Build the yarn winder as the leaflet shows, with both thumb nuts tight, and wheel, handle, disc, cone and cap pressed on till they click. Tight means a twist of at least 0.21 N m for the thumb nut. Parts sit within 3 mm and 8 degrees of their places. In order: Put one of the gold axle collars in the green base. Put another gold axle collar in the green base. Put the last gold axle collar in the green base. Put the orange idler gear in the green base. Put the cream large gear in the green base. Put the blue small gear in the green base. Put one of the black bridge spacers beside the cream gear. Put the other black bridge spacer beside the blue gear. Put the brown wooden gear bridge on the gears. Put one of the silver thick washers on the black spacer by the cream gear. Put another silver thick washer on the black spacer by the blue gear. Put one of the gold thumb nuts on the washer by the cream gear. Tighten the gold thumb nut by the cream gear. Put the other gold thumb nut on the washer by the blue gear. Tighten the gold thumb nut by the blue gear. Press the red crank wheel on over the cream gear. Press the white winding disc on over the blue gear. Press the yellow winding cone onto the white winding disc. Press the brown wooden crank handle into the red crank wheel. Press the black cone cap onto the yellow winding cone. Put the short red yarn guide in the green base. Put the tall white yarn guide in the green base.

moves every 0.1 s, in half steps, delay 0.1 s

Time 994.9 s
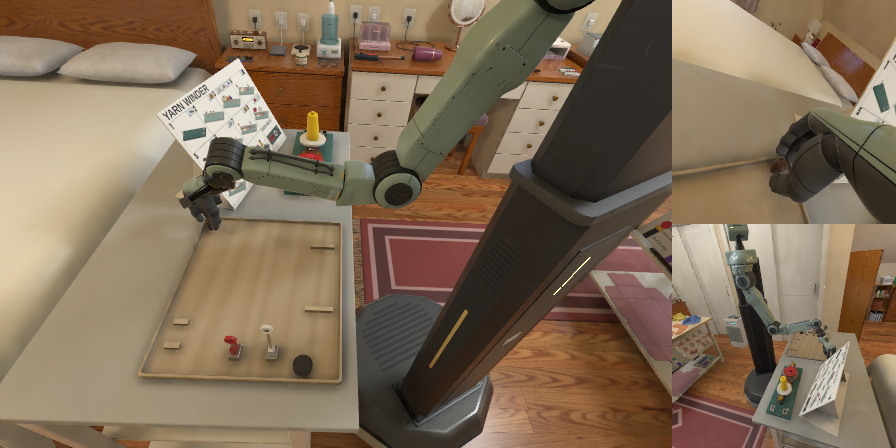C544 R428645401500600500426500567031t520531649i530582650m508581650r487548580e539598389

hold
Rt500502500i500498500m500498500
Rt500505500i500495500m500495500
Ri500495500m500495500
Rt500504500i500495500m500495500
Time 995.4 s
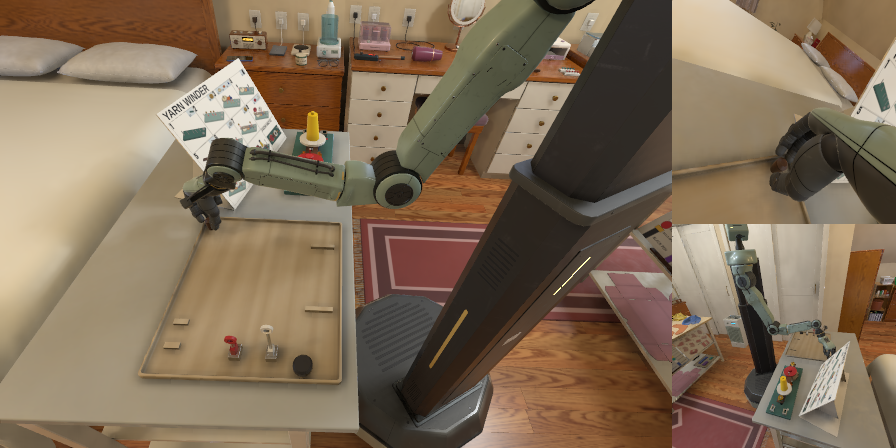C544 R428645401500600500426500567025t520534649i531579650m508578650r487548580e539598389

Rt499503500i500495500m500495500
Rt499503500i500495500m500495500
Rt500504500i500495500m500494500
Rt500504500i500494500m500494500
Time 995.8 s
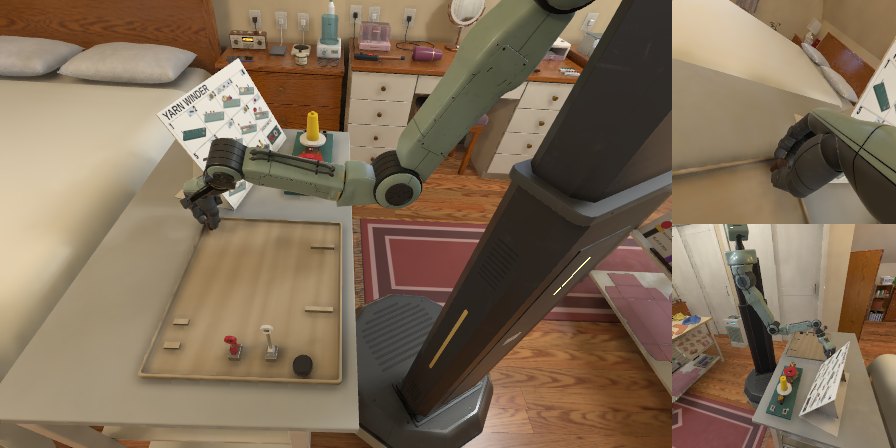C544 R428645401500600500426500567016t519538649i531573650m508572650r487548580e539598389

Rt500503499i500498499m500498499
Rt501513496i499494498m499495497r500500497
Rt502523492i498491496m499491495r500500496
Rt503525491i498488496m499489495
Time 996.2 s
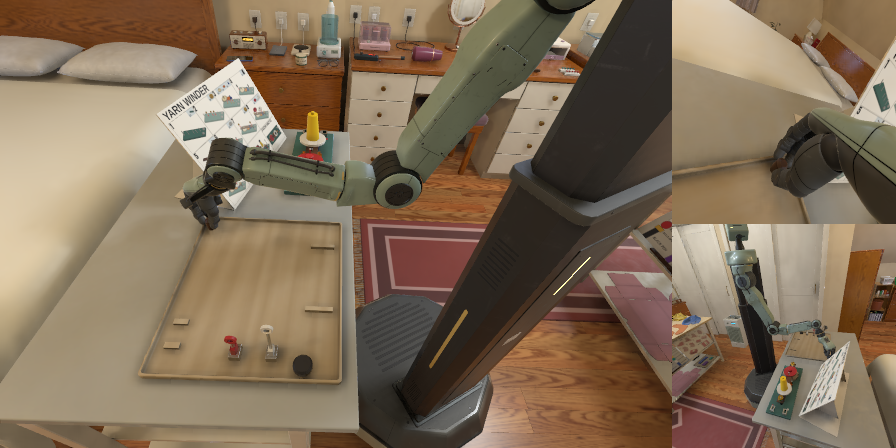C544 R428645401500600500426500567012t519539648i531571650m508570650r487549578e539598389

Ri498487495m500489495r500500496
R500494500
R500486500i497486495r500500497
R500476500r500501497
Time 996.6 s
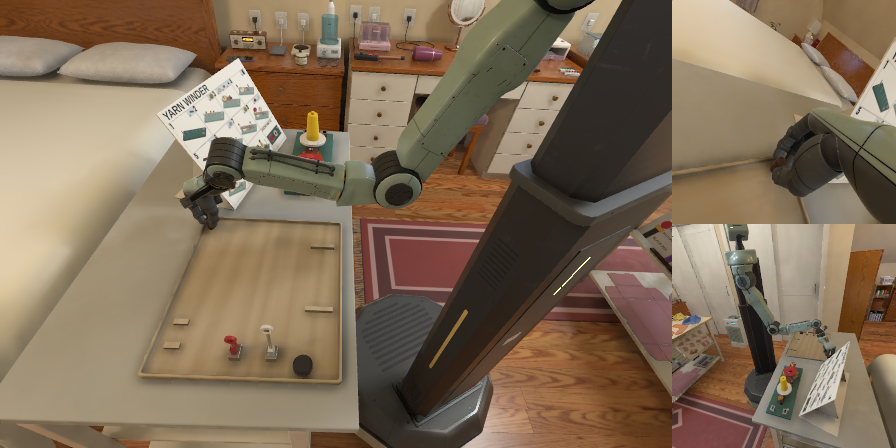C544 R428644401500600500426500567010t520541648i532571650m508569649r487549574e539598389

R500472500
R500472500r500501497
R500474500
R500484500r500501497
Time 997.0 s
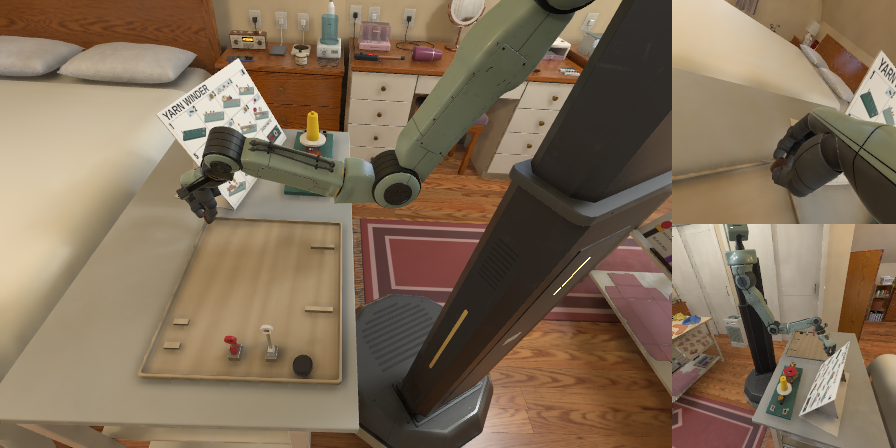C544 R428638401500600500426500567010t520541648i531571650m508569649r487550570e538598389

hold
hold
Rt502522492r500501499
R502498501
R508490509500498500500
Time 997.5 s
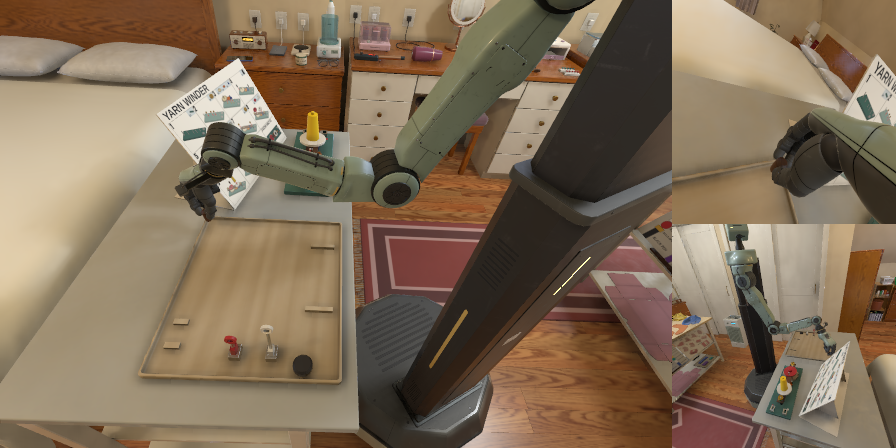C544 R428637401500600500426500567010t520541648i531571650m508569649r487551568e538598388

R517480520
R532476534500496500500
R543476546500494500500
R552474559500494500500
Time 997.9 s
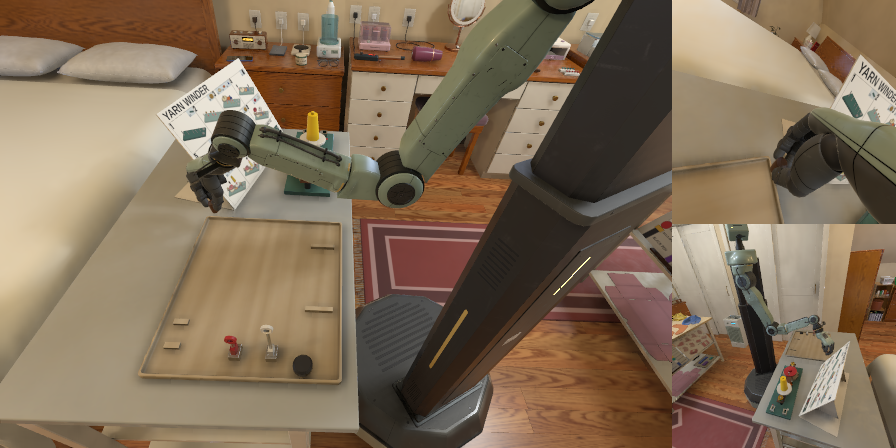C544 R433632407500600500424500565010t520541648i531571650m508569649r487551567e541599390

R559472567500494500500
R562474569500492500500
R564476571501492498500
R564478573501492498500
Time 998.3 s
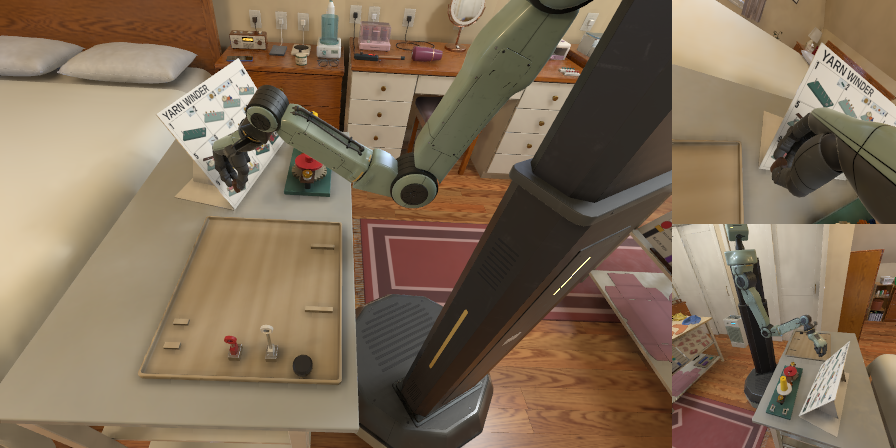C544 R446626421499600500421499561010t520541648i531571650m508569649r487551567e551603394

R564478573500492500500
R565480572500494500500
R564482573503494500500
R564484573501492498500
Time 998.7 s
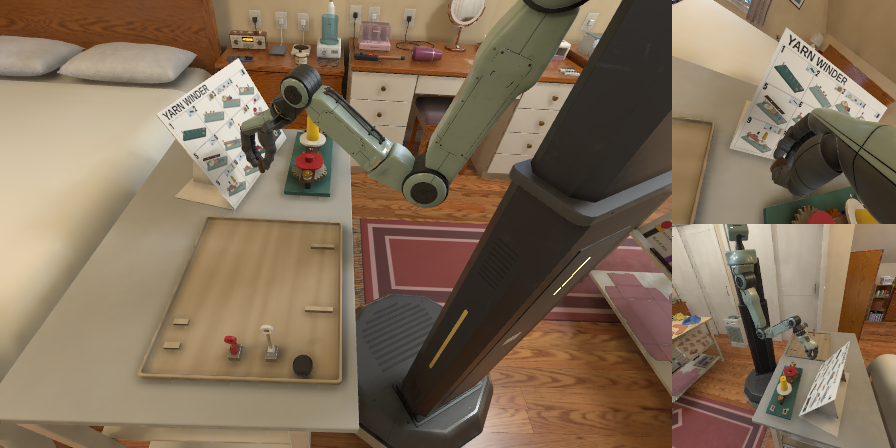C544 R461622437498600500417499556010t520541648i531571650m508569649r487551567e560605398

R565484572500492500500
R567486573500492500500
R564488573501494498500
R562492572501494498500
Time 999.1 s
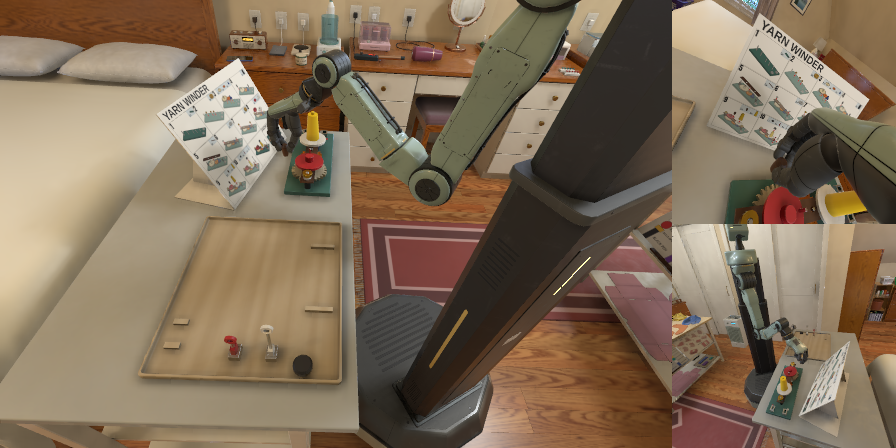C544 R475618454498600500414498551010t520541648i531571650m508569649r487551567e565606400

R559498567500494500500
R549504556500494500500
R538510545501496498500
R525518529501498498500
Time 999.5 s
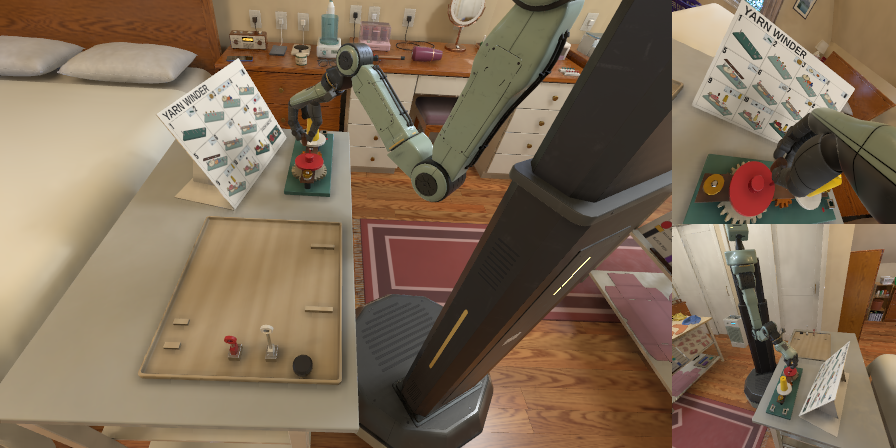C544 R488618468497600500411498546010t520541648i531571650m508569649r487551567e568605403

R513522513
R505514504
R502506501
hold
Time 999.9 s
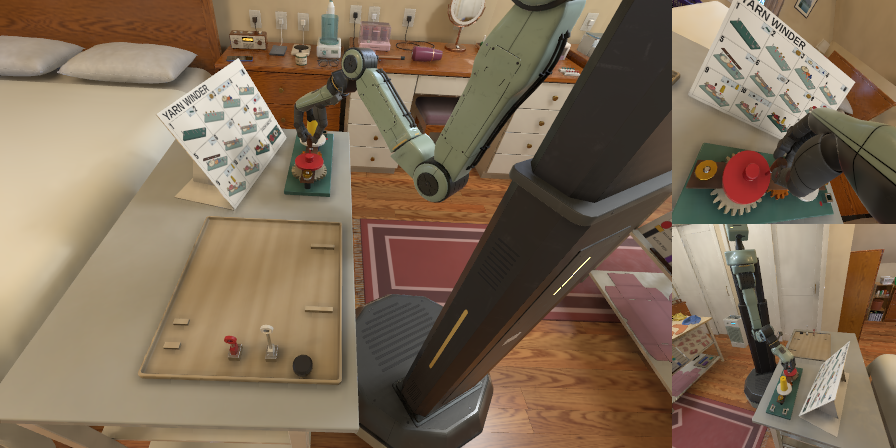C544 R490622470498600500411498546010t520541648i531571650m508569649r487551567e569606403

R500500500
hold
R498504499
R498510499t500522492i497485494m499491496
R498510499
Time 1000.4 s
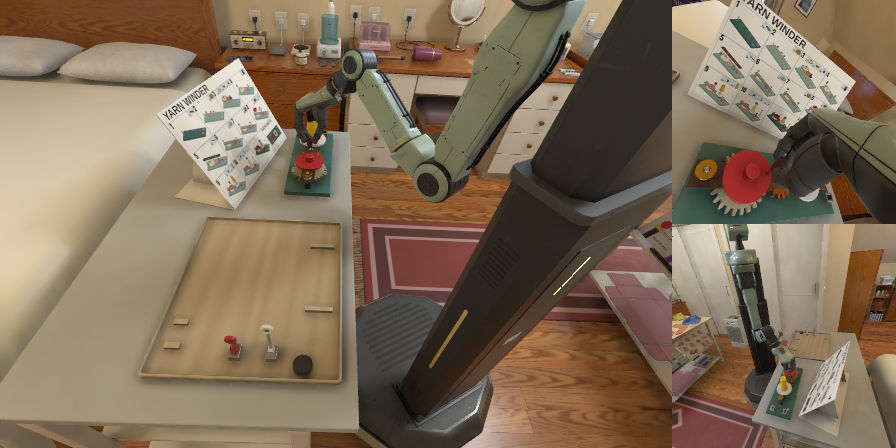C544 R490622470498600500411498546010t520541648i531571650m508569649r487551567e569606403

R500508500
R500510500
R500510500
hold
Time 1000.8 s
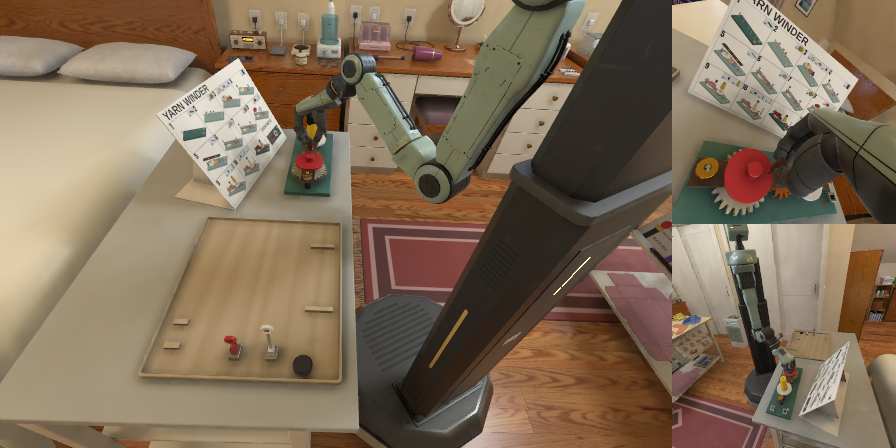C544 R490625470498600500411498546010t519541648i531571650m507569649r487551567e570606402

hold
R500500500
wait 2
R500508500
R500516500
R500518500
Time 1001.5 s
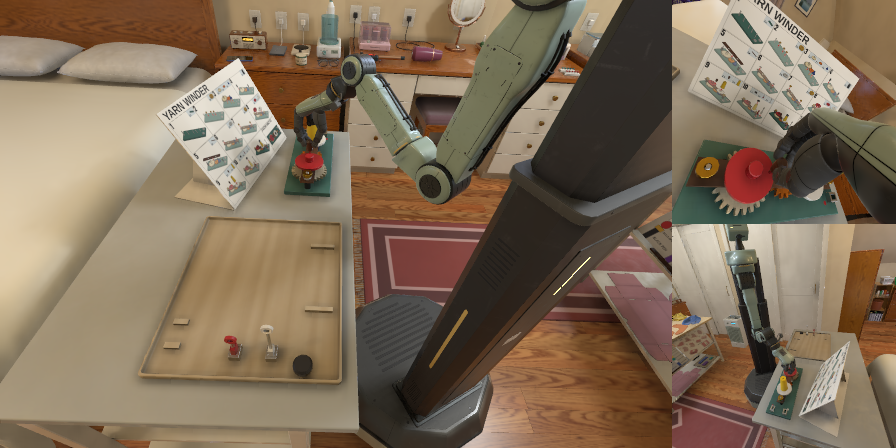C544 R490626470498600500411498546010t519541648i531571650m507569649r487551567e570606402

R500514500
hold
hold
hold
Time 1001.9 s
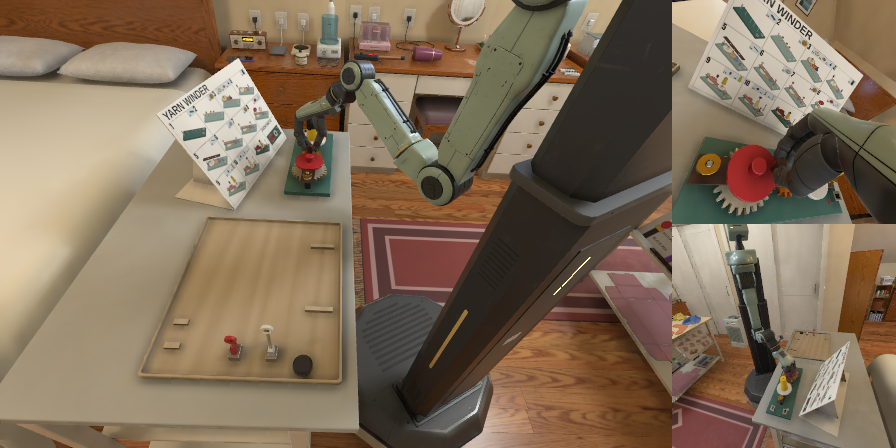C544 R490629470498600500411498546010t519541648i531571650m507569649r487551567e571606401

Rt501511497i498492498m500495498
Rt500499500i500499500m500499500
Ri500501500m500501500
hold
Rt500500499i500501500m500501500
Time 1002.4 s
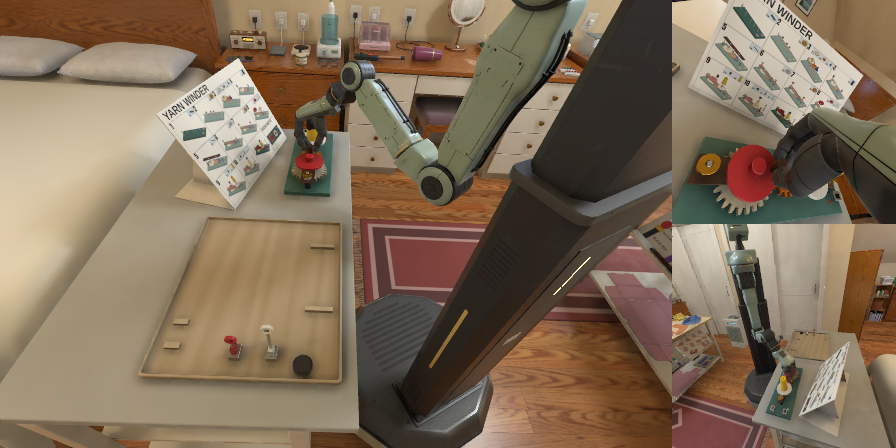C544 R490629470498600500411498546013t519539648i531572650m507570650r487551567e571606401

Ri500501500m500501500
Rt500496500i500505500m500506500r500500501
Rt500491500i500510499m500512499r500498506
Rt500491501i499509500m500512500r500499506
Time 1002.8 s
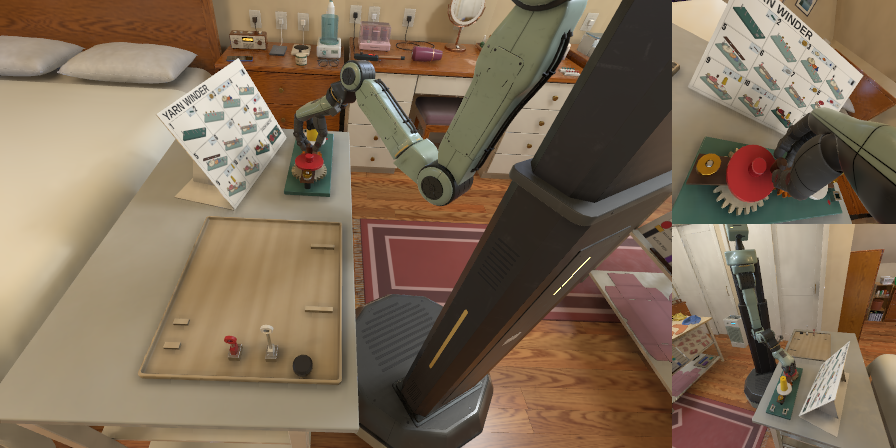C544 R490629470498600500411498546016t519538648i531574650m507572650r487551568e571606401

Rt501495501i499505500m501506500r500499506
Rr500499506
Rr500499505
R500494500r500499504
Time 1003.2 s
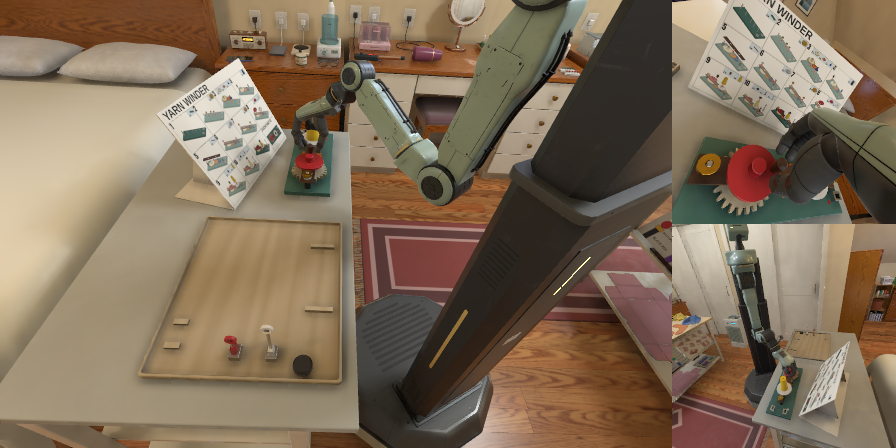C544 R490629470498600500411498546034t519530649i531583650m508583650r487550575e571606401

R497480500500500497500
R496470502
R496468502500500497500r500500501
R497476500
